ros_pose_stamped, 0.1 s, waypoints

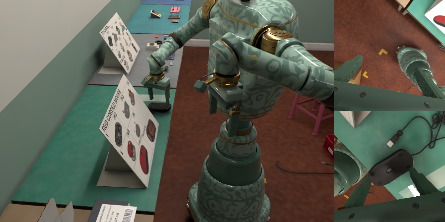R 325 -232 73, -8 -2 -100, 68 -74 -4, 82. L 339 441 377, 0 0 -100, 0 -100 0, 110. Base. Camera 724 1137 903, -26 -81 -53, -95 31 -1
right_pose: {position: {x: 0.3250, y: -0.2317, z: 0.0730}, orientation: {x: -0.931, y: -0.364, z: 0.039, w: 0.004}}
right_gripper: {position: 0.0823}
left_pose: {position: {x: 0.3390, y: 0.4415, z: 0.3769}, orientation: {x: 1.000, y: 0.001, z: 0.001, w: 0.001}}
left_gripper: {position: 0.1100}
base: {forward: 0.0000, left: 0.0000, turn_left: 0.000}

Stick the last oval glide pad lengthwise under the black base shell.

right_pose: {position: {x: 0.3213, y: -0.2399, z: 0.0777}, orientation: {x: -0.931, y: -0.364, z: 0.039, w: 0.004}}
left_pose: {position: {x: 0.3384, y: 0.4410, z: 0.3765}, orientation: {x: 1.000, y: 0.000, z: 0.000, w: 0.000}}
base: {forward: -0.0002, left: 0.0001, turn_left: 0.000}
